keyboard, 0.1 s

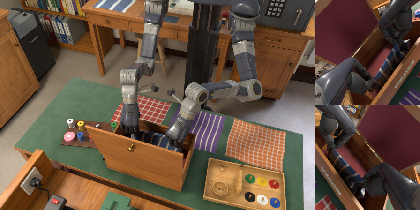R -107 913 668, 0 100 0, 0 0 -100, 0, tips 19 45 121, 26 55 126, 4 41 122, -13 47 122, -28 49 109. L 53 914 611, 0 100 0, 64 0 77, 0, tips 16 -34 123, 21 -46 124, 6 -44 124, -13 -47 122, -28 -49 109. Base. Camera 1040, -1 75 67, 100 2 0

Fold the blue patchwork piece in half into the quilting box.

R> f3 L> f3
